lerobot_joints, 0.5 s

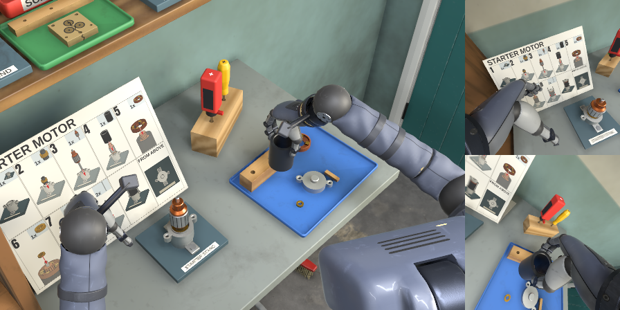R joints 56 40 -42 93 46 -80 27, 640 -245 164, 1 0 -100, 99 13 1, 50, tips 15 13 124, 24 79 125, 6 78 125, -10 42 56, -22 42 51. L joints 41 23 -15 109 31 -97 48, 596 182 207, 9 -38 -92, -97 -24 0, 96, tips 15 12 123, 21 -106 124, 4 -106 125, -13 -107 122, -28 -104 102. Torso joints 737. Base. Camera -82 304 1145, 57 -33 -75, -49 -87 1
{"right_j1.pos": 55.8, "right_j2.pos": 40.4, "right_j3.pos": -41.7, "right_j4.pos": 93.4, "right_j5.pos": 46.1, "right_j6.pos": -80.2, "right_j7.pos": 26.9, "right_grip.pos": 52, "right_thumb_x.pos": 15.1, "right_thumb_y.pos": 13.2, "right_thumb_z.pos": 124.2, "right_index_x.pos": 24.0, "right_index_y.pos": 78.5, "right_index_z.pos": 125.2, "right_middle_x.pos": 6.3, "right_middle_y.pos": 77.9, "right_middle_z.pos": 125.2, "right_ring_x.pos": -9.9, "right_ring_y.pos": 42.1, "right_ring_z.pos": 56.0, "right_little_x.pos": -21.9, "right_little_y.pos": 42.1, "right_little_z.pos": 51.1, "left_j1.pos": 40.7, "left_j2.pos": 23.3, "left_j3.pos": -15.4, "left_j4.pos": 109.4, "left_j5.pos": 31.1, "left_j6.pos": -97.3, "left_j7.pos": 48.1, "left_grip.pos": 100, "left_thumb_x.pos": 15.1, "left_thumb_y.pos": 12.0, "left_thumb_z.pos": 123.1, "left_index_x.pos": 21.1, "left_index_y.pos": -105.7, "left_index_z.pos": 124.2, "left_middle_x.pos": 4.0, "left_middle_y.pos": -106.2, "left_middle_z.pos": 125.3, "left_ring_x.pos": -12.5, "left_ring_y.pos": -106.9, "left_ring_z.pos": 121.5, "left_little_x.pos": -28.1, "left_little_y.pos": -104.4, "left_little_z.pos": 102.2, "t1.pos": 736.7, "forward.pos": 0.0, "left.pos": 0.0, "turn_left.pos": 0.0}

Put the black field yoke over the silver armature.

{"right_j1.pos": 63.6, "right_j2.pos": 29.7, "right_j3.pos": -45.7, "right_j4.pos": 93.6, "right_j5.pos": 50.7, "right_j6.pos": -84.8, "right_j7.pos": 22.5, "right_grip.pos": 37, "right_thumb_x.pos": 17.7, "right_thumb_y.pos": 43.0, "right_thumb_z.pos": 117.3, "right_index_x.pos": 22.5, "right_index_y.pos": 63.2, "right_index_z.pos": 122.4, "right_middle_x.pos": 6.3, "right_middle_y.pos": 63.7, "right_middle_z.pos": 121.2, "right_ring_x.pos": -10.4, "right_ring_y.pos": 41.6, "right_ring_z.pos": 56.6, "right_little_x.pos": -21.6, "right_little_y.pos": 42.1, "right_little_z.pos": 50.9, "left_j1.pos": 40.7, "left_j2.pos": 23.4, "left_j3.pos": -15.4, "left_j4.pos": 109.6, "left_j5.pos": 31.2, "left_j6.pos": -97.3, "left_j7.pos": 48.2, "left_grip.pos": 100, "left_thumb_x.pos": 15.1, "left_thumb_y.pos": 12.0, "left_thumb_z.pos": 123.1, "left_index_x.pos": 21.1, "left_index_y.pos": -105.7, "left_index_z.pos": 124.2, "left_middle_x.pos": 4.0, "left_middle_y.pos": -106.2, "left_middle_z.pos": 125.3, "left_ring_x.pos": -12.5, "left_ring_y.pos": -106.9, "left_ring_z.pos": 121.5, "left_little_x.pos": -28.1, "left_little_y.pos": -104.4, "left_little_z.pos": 102.2, "t1.pos": 736.6, "forward.pos": 0.0, "left.pos": 0.0, "turn_left.pos": 0.0}
